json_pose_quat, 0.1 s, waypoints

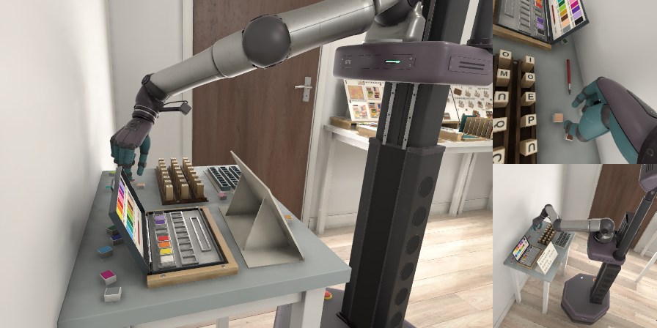R 607 -273 43, 5 -6 -100, 74 67 0, 16, tips 15 25 124, 15 68 125, 7 44 74, -10 40 66, -21 39 60. Base. Camera 774 505 300, -52 -81 -28, -85 53 5
{"arm": {"position": [0.607, -0.273, 0.043], "rotation": [0.033, 0.403, 0.914, -0.017], "gripper": 0.016, "thumb": [0.015, 0.025, 0.124], "index": [0.015, 0.068, 0.125], "middle": [0.007, 0.044, 0.074], "ring": [-0.010, 0.040, 0.066], "little": [-0.021, 0.039, 0.060]}, "base": [0.000, 0.000, 0.000]}

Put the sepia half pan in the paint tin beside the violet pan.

{"arm": {"position": [0.607, -0.313, 0.032], "rotation": [0.039, 0.318, 0.947, -0.016], "thumb": [0.015, 0.026, 0.124], "index": [0.016, 0.068, 0.125], "middle": [0.006, 0.043, 0.073]}}
